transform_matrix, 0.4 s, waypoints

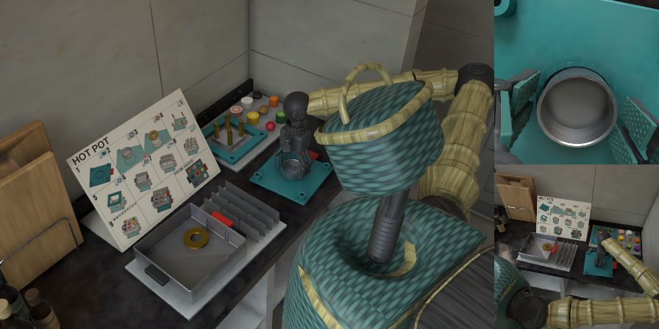R 601 -345 42, 0 1 -100, 99 17 1, 80. Base. Camera -230 523 1121, 58 -47 -67, -64 -77 -1
matrix: -0.169 0.986 0.003 0.601 0.986 0.169 0.010 -0.345 0.009 0.005 -1.000 0.042; gripper: 0.080
base: 0.000 0.000 0.000

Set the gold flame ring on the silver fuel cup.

matrix: -0.169 0.986 0.004 0.601 0.986 0.169 0.009 -0.342 0.008 0.005 -1.000 0.061
